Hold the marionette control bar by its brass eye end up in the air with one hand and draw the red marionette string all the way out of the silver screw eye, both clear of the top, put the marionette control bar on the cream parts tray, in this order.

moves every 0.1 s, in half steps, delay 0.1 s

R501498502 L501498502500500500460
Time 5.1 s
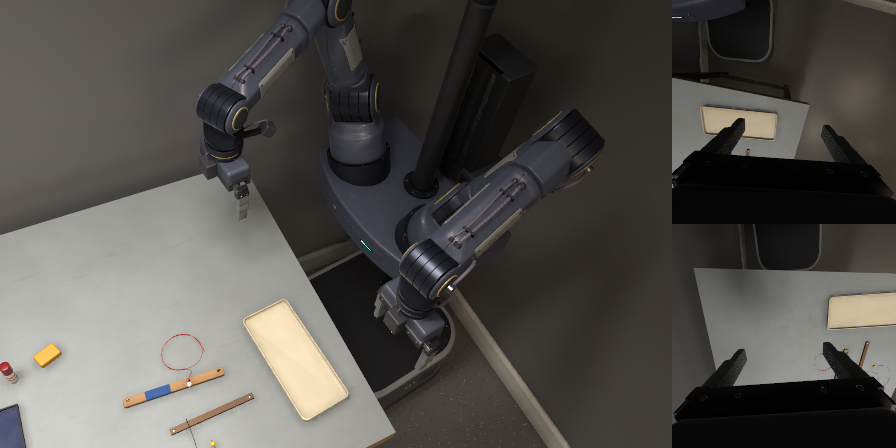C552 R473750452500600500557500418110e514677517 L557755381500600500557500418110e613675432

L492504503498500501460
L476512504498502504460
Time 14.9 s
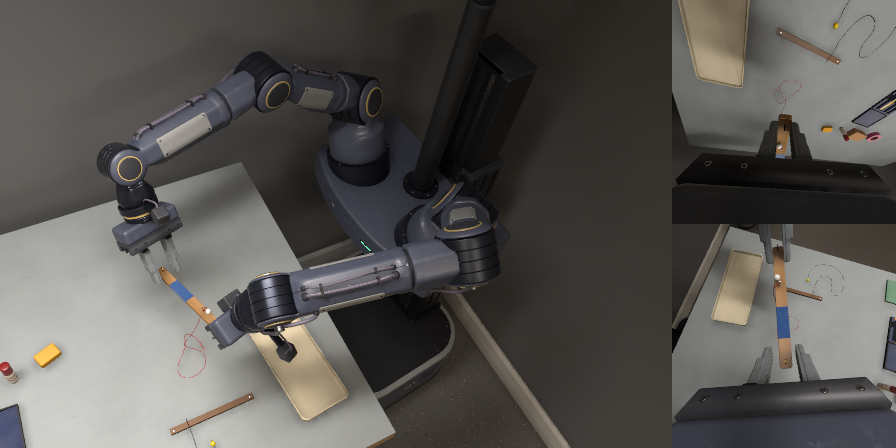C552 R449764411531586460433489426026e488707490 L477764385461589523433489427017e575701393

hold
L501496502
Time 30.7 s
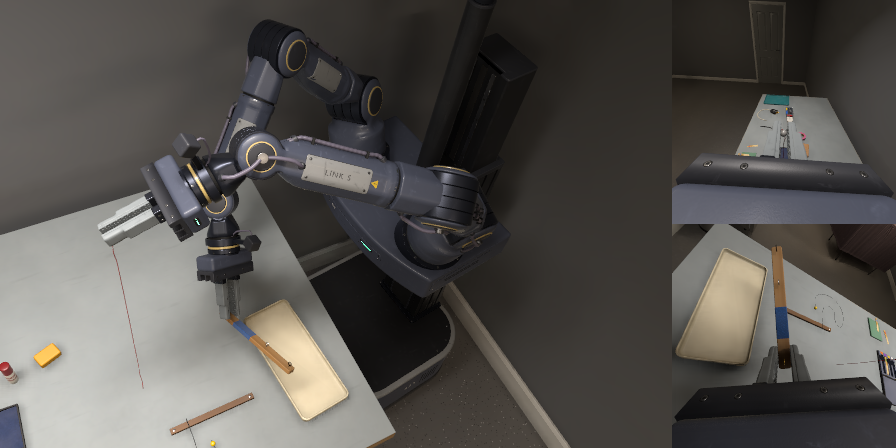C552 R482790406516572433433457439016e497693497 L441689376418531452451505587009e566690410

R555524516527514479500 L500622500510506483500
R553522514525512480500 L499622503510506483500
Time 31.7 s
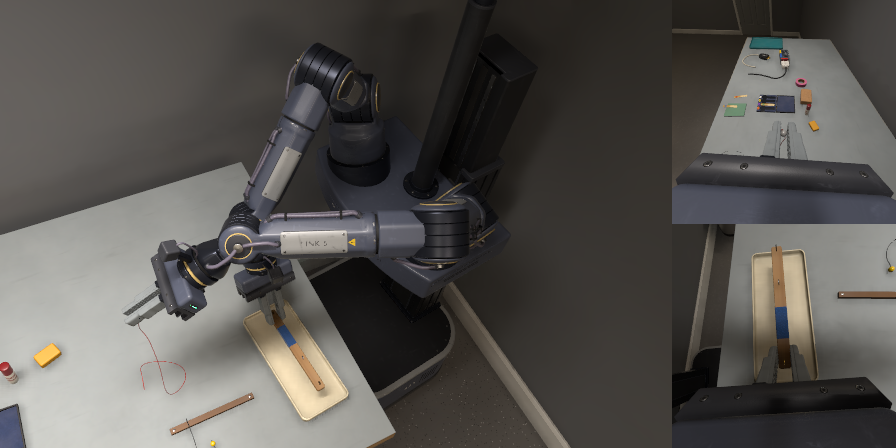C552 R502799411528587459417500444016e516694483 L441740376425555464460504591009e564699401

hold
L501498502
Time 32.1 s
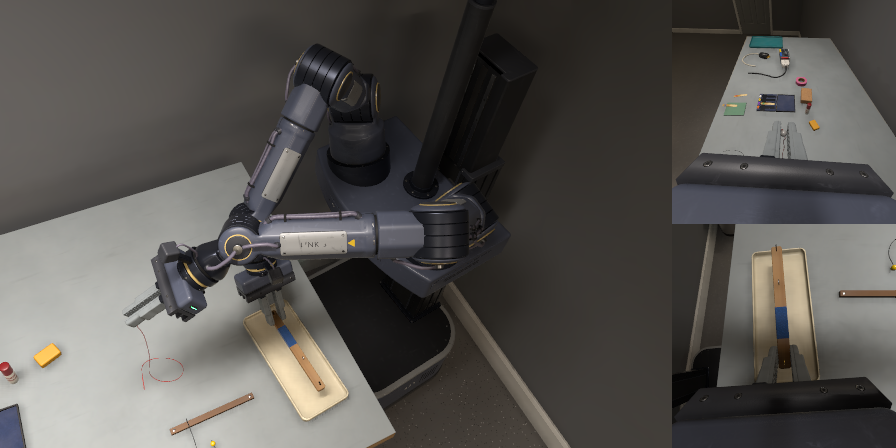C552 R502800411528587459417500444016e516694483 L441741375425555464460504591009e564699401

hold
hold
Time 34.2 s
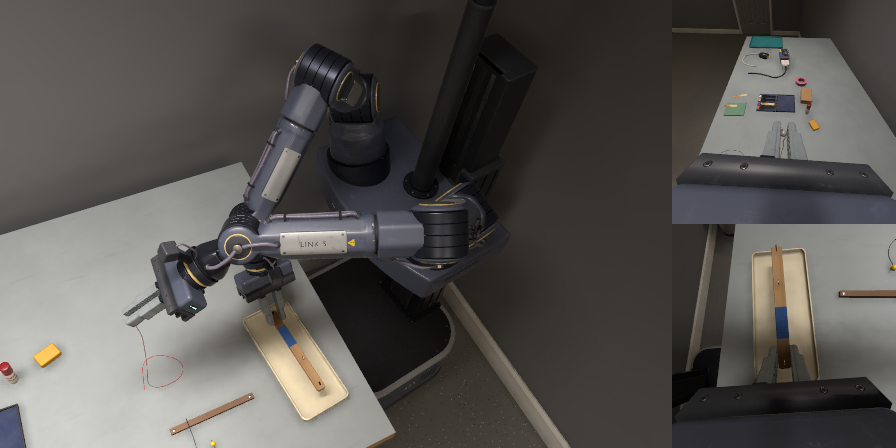C552 R502800411528587459417500444016e516694483 L441740376425555464460504591009e564699401

R501508502
R501520504500502500500
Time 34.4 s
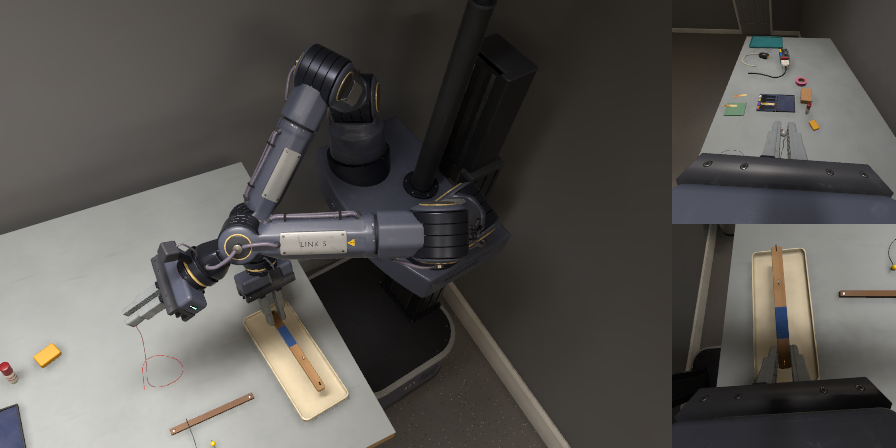C552 R502800411528587459417500444016e516695483 L441740376425555464460504591009e564699401

R501530504
R501536504
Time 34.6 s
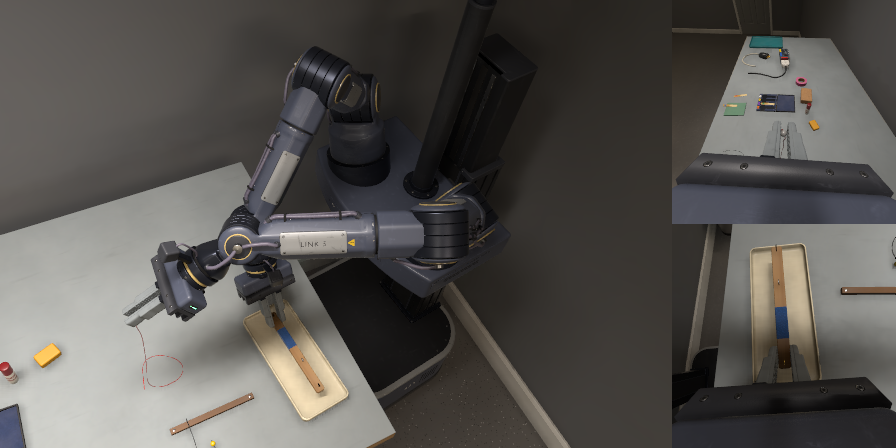C552 R502804411527587459417500444016e514696482 L441740376425555464460504591009e564699401

R501530502
R501518502500500500515
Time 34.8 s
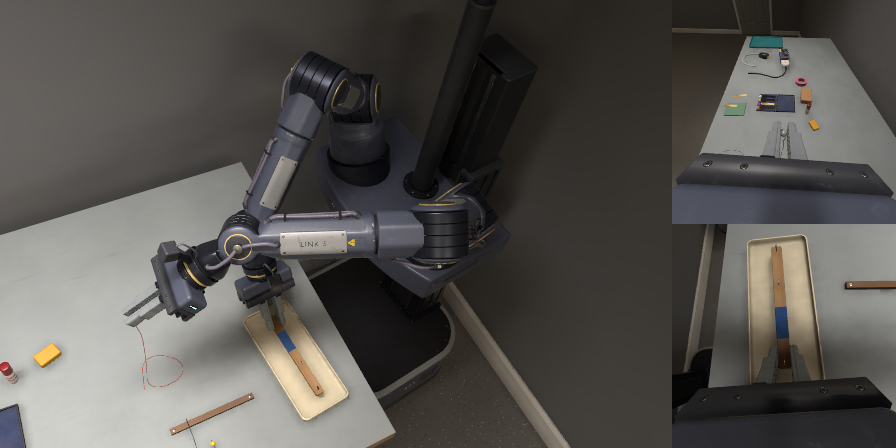C552 R502807411528587459417500445016e513698481 L441740376425555464460504591009e564699401

R501506502
hold
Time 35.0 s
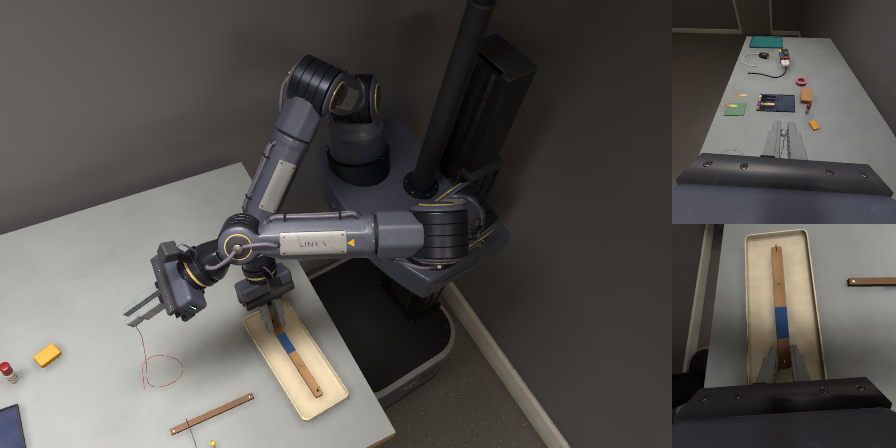C552 R502808411528587459417500444016e513699480 L441740376425555464460504591009e564699401

hold
hold
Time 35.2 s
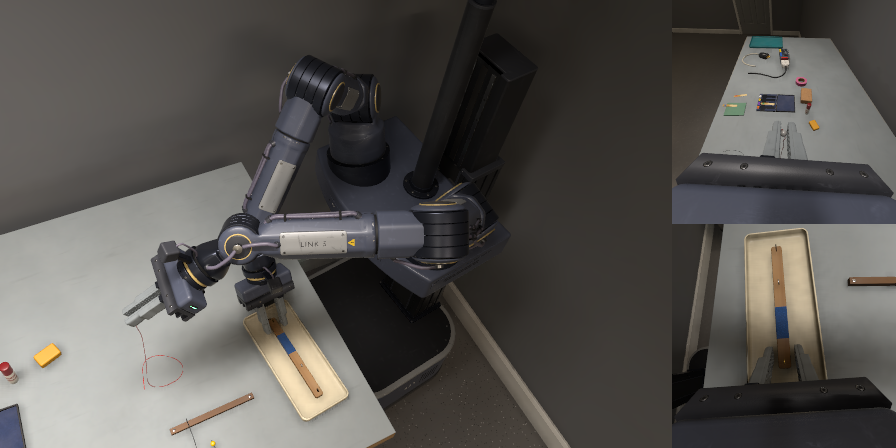C552 R502808411528587459417500444031e513699480 L441740376425555464460504591009e564699401

hold
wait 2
R501488502e507496500 L501518504502500499500
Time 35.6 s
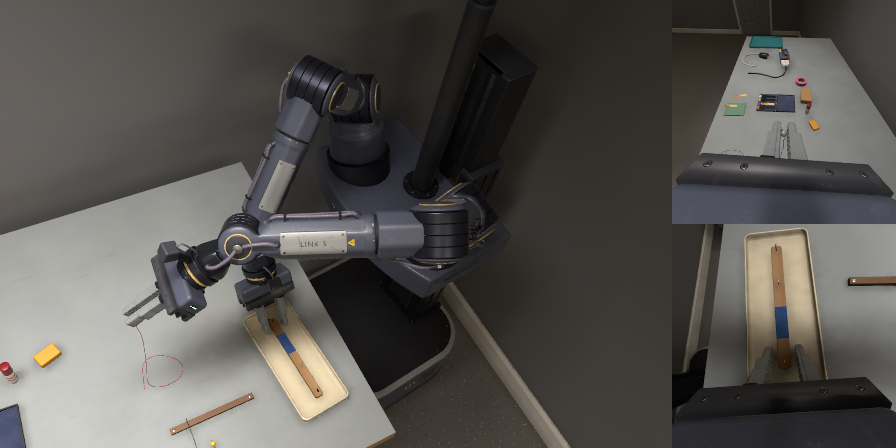C552 R502808411528587459417500444031e513699480 L441740376425555464460504591009e564699401

R501476504499500498500e511490505 L501540504504502495500
R499462506 L501574502505502489500
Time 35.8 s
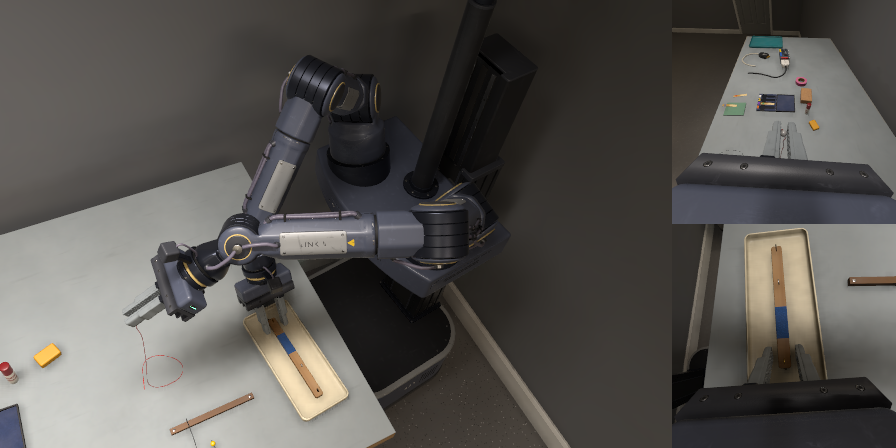C552 R502807411528587459417500444031e514698481 L441743376425556465460504592009e563700400

R494452509 L499600503507504488500
R489448512 L499620503507504485500e471548476
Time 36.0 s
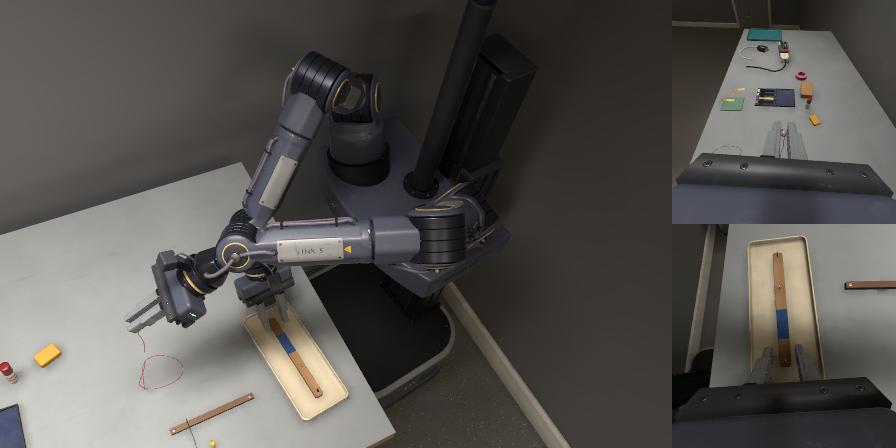C552 R502803411528586458417500445031e515695483 L441752376427560467461503592009e560703399

R486452519 L499624503507504485500e470554474
R483456521 L501628502507504485500
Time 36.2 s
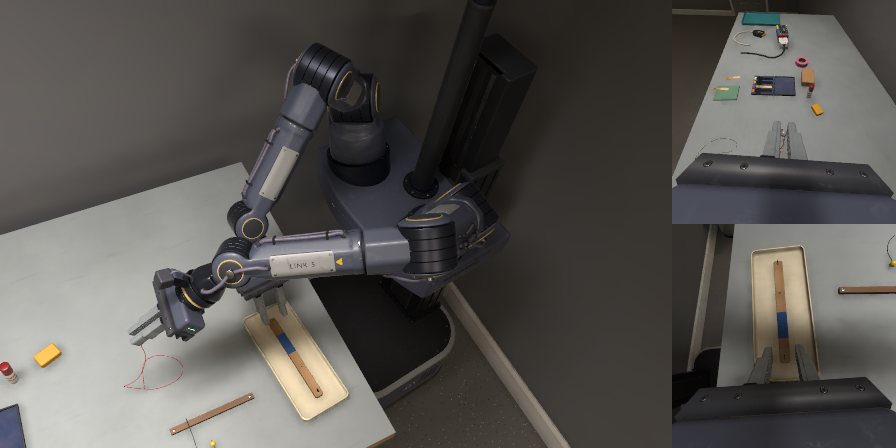C552 R500798413528586458417500445031e516692486 L441765376430565470462503593009e557709396

R481458522 L499626503507506485500
R481458525 L501624502509506484500
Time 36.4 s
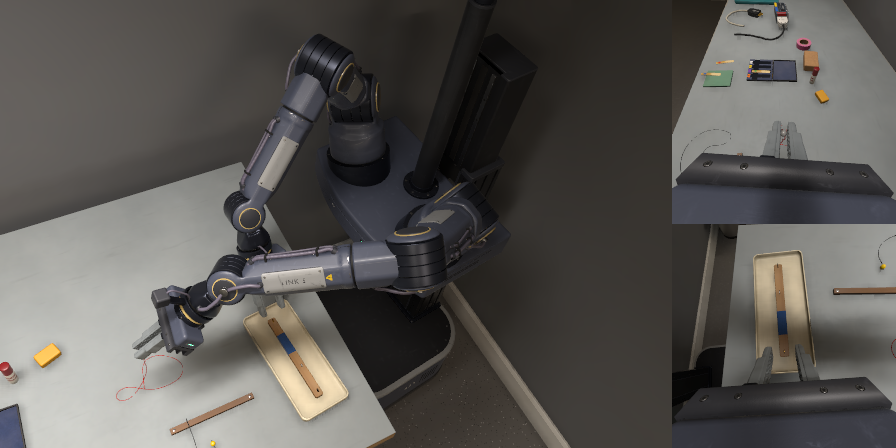C552 R498793415528586458417500445031e516690489 L441779376433569473464502593009e554715394

R483458524 L501620502509504484500
R485462520 L499608503508504487500
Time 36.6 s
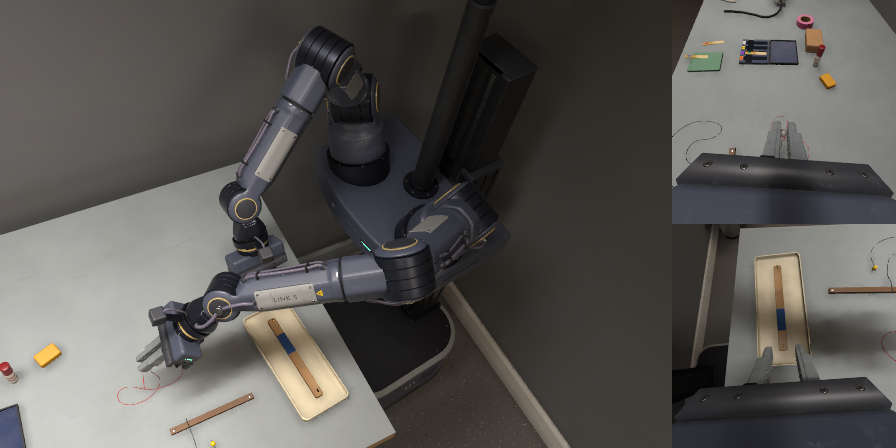C552 R496789417528586458417500445031e516688492 L441792376437574476466501594009e550722392

R487470516 L501588504505504489500
R493482512 L502554503503502493500
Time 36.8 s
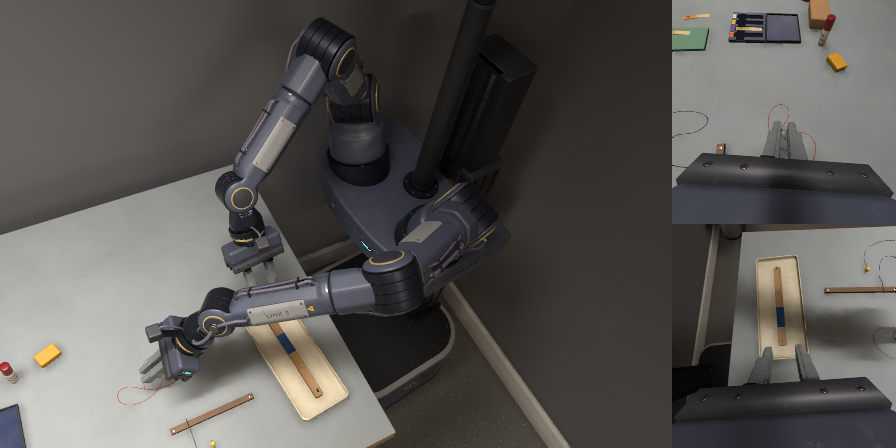C552 R495785419528586458417500445031e516686494 L440803376440577480468500595009e548728391

R497490507 L502528503501500497523
L503508501
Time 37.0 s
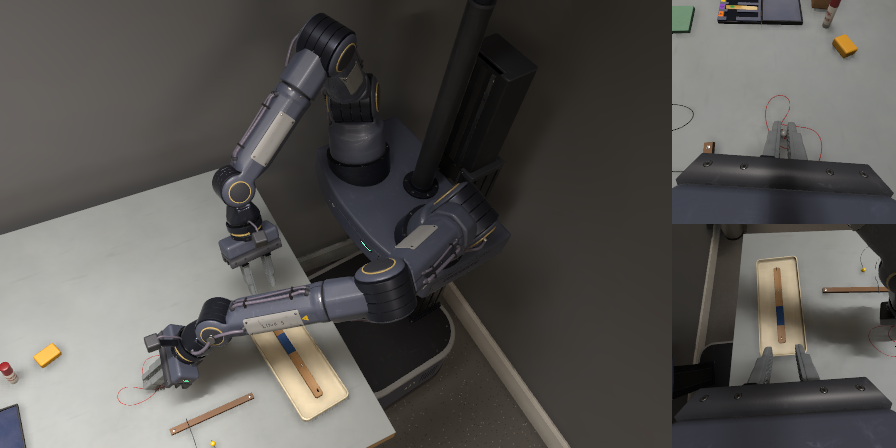C552 R494783420528586458417500444031e516686495 L441808376441579480468500595009e547730391

L501502502
hold
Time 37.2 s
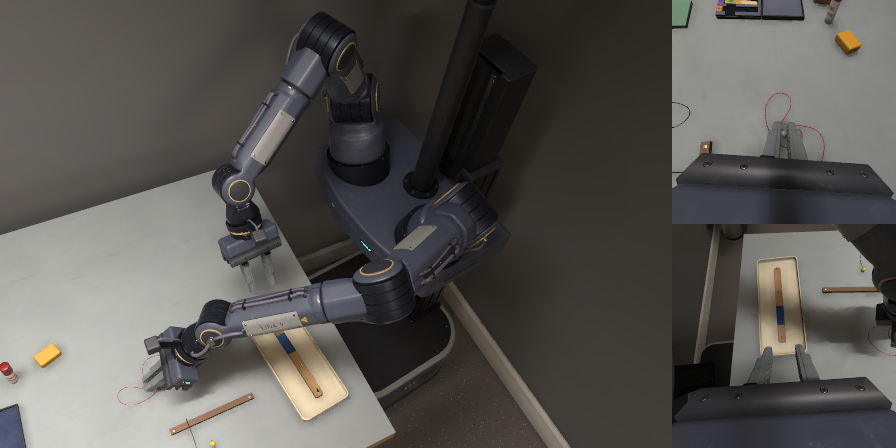C552 R494783420528586458417500444031e516686495 L441809376441579480468500595022e547730391

hold
hold
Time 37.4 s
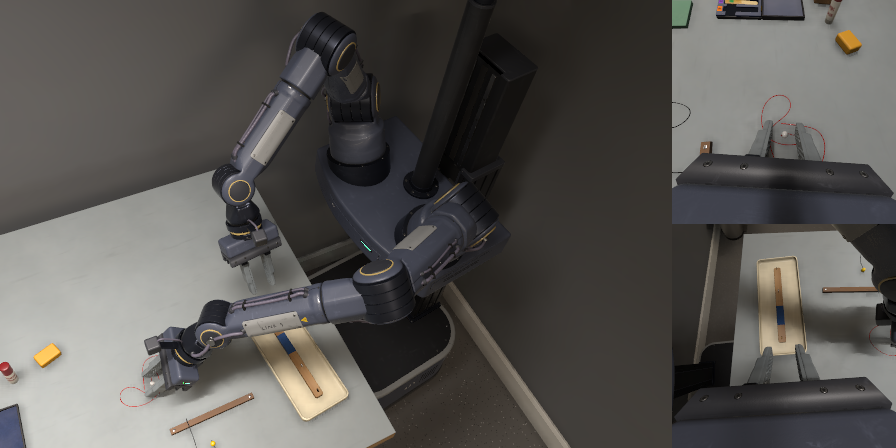C552 R494783420528586458417500444031e516686494 L441809376441579480468500595032e547730391

hold
hold
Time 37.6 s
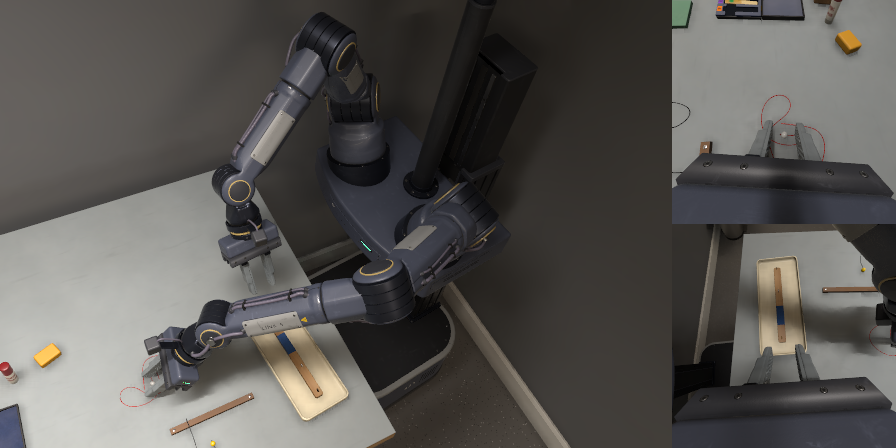C552 R494783420528586458417500444031e516686494 L441809376441579480468500595032e546730391

hold
hold
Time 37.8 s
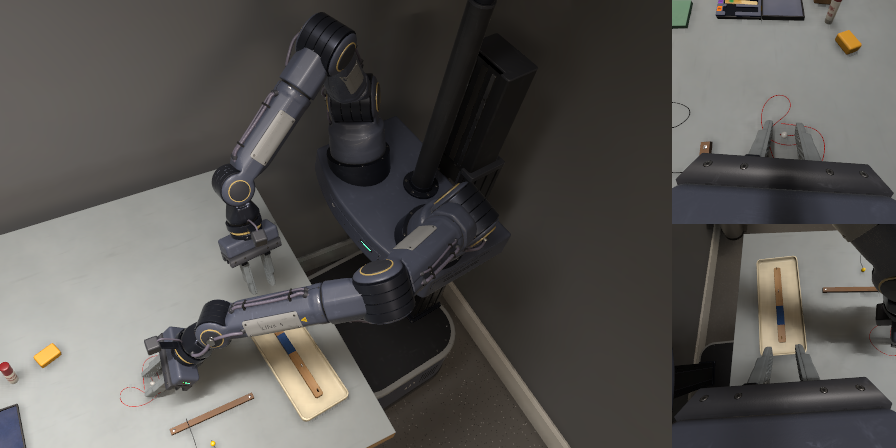C552 R494783420528586458417500444031e516686494 L441809376441579480468500595032e546730391

L501488502
L501472502
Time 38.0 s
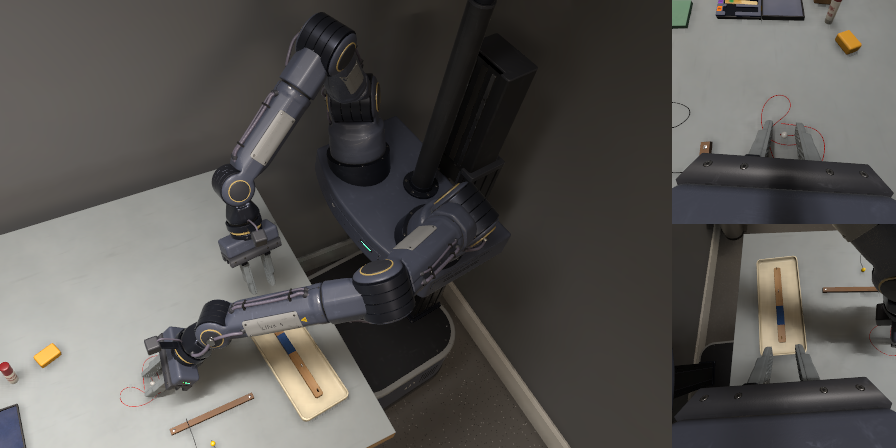C552 R494783420528586458417500444031e516686494 L441809376441579480468500595032e547730391

L507448503e515484494
L511426505
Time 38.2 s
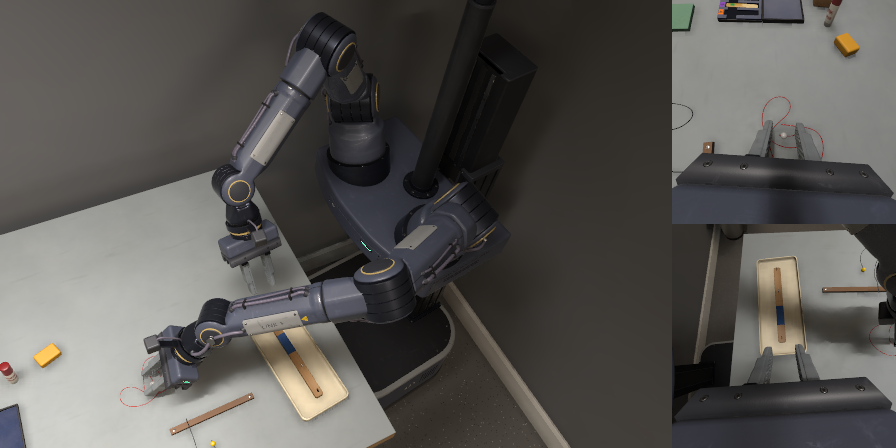C552 R494783420528586458417500444031e516686494 L441806376441579480468500595032e548728391

L518410505
L518408509
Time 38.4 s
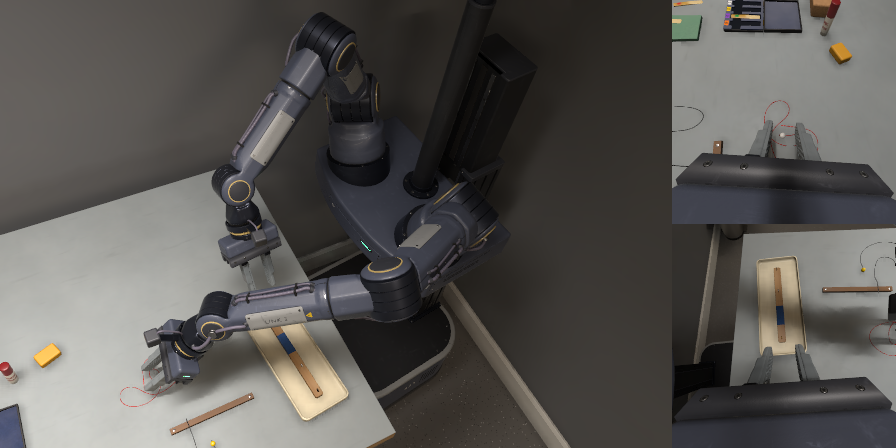C552 R494783420528586458417500444031e516686494 L442797376441578480468500595032e552723391

L517426508
L512450507
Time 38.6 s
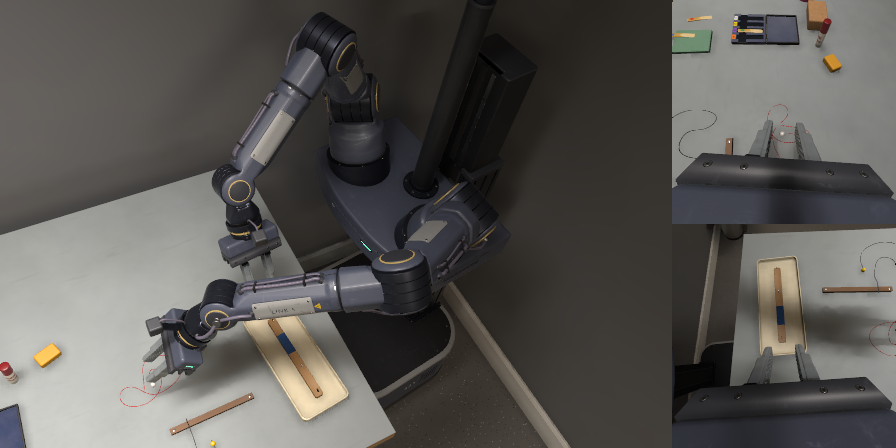C552 R494783420528586458417500444031e516686494 L444787377441578480468500595032e554718391

L505476504
hold
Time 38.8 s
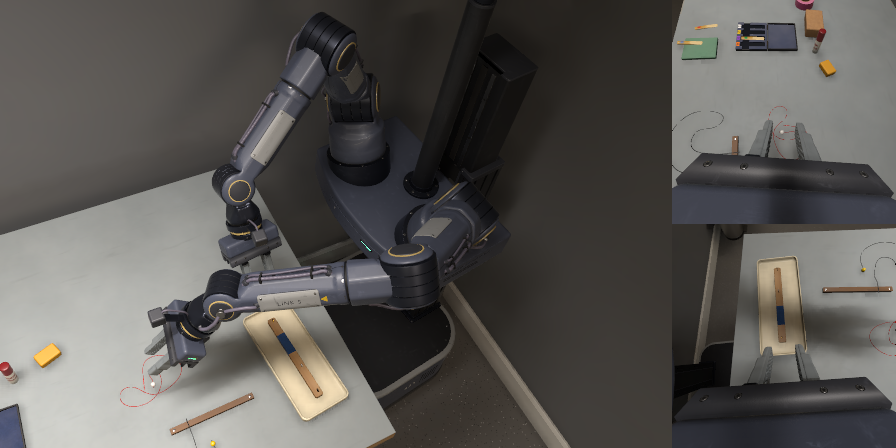C552 R494783420528586458417500444031e516686494 L445783377441578480468500595032e555717392

hold
hold
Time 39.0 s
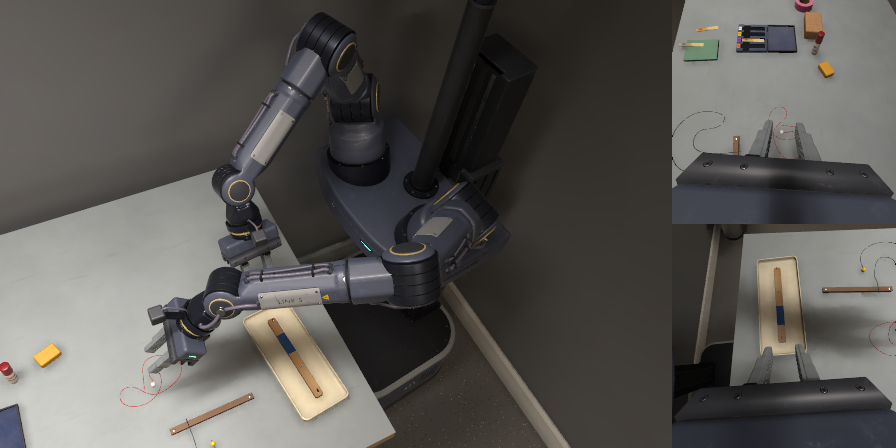C552 R494783420528586458417500444031e516686494 L445783377441579480468500595032e555717392

hold
hold
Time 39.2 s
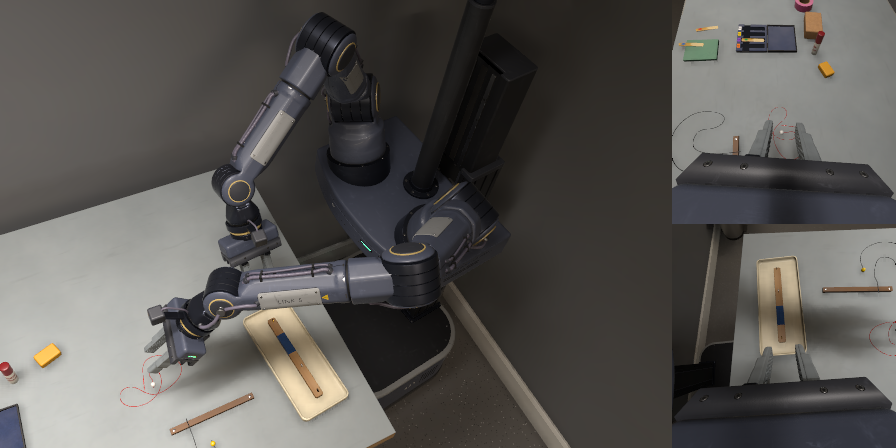C552 R494783420528586458417500444031e516686494 L445783377441579480468500595032e555717392

L503498501
hold
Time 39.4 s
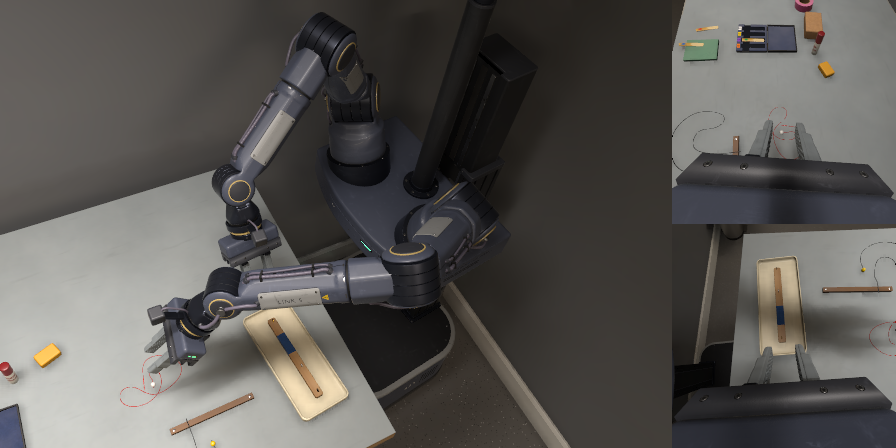C552 R494783420528586458417500444031e516686494 L445783377441579480468500595032e555717391

hold
hold
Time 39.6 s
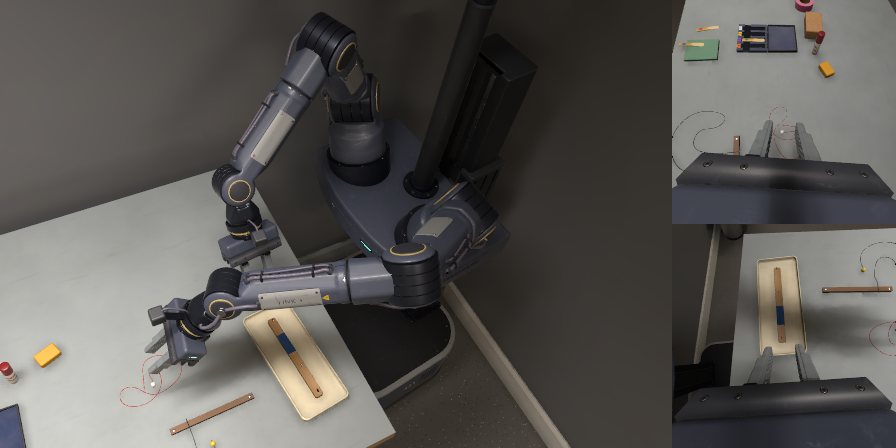C552 R494783420528586458417500444031e516686494 L445783377441579480468500595032e556717391

hold
hold
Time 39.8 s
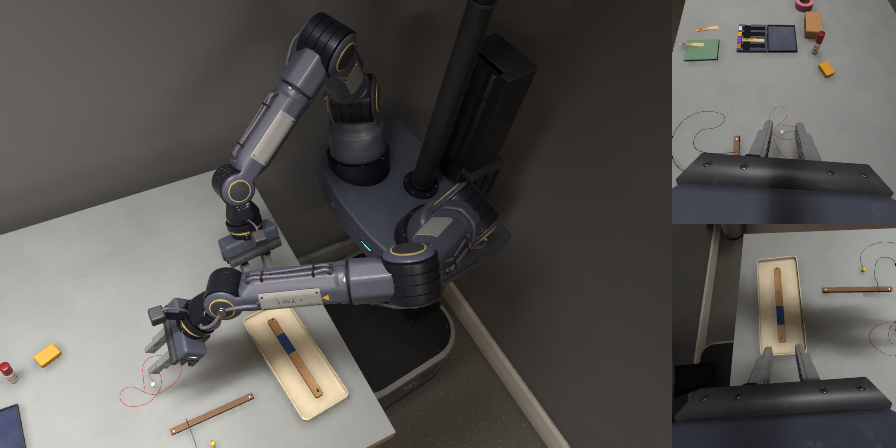C552 R494783420528586458417500444031e516686494 L445783377441579480468500595032e556717391

hold
hold
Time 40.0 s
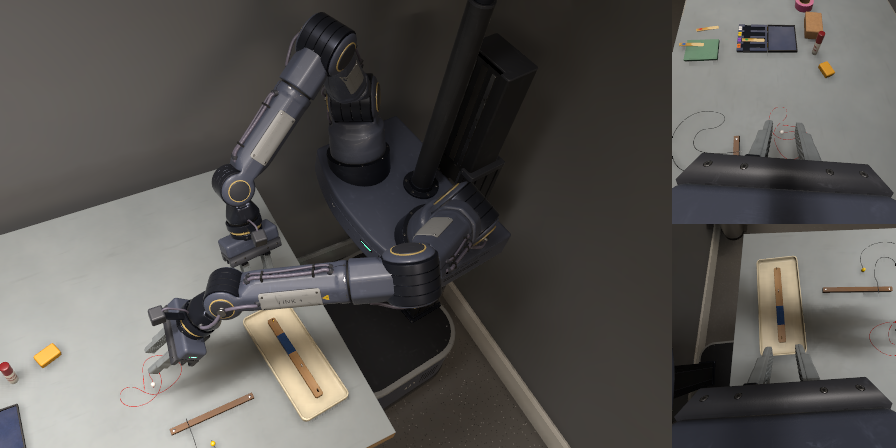C552 R494783420528586458417500444031e516686494 L445783377441579480468500595032e556717391

hold
hold
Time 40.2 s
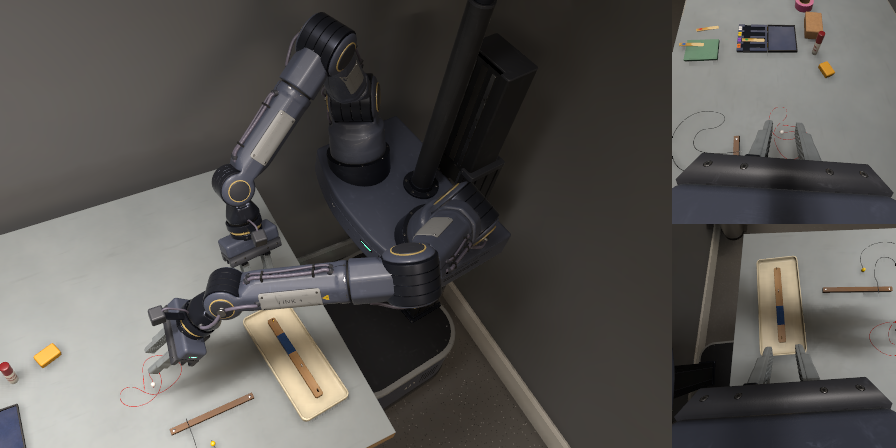C552 R494783420528586458417500444031e516686494 L445783377441579480468500595032e556717391

done
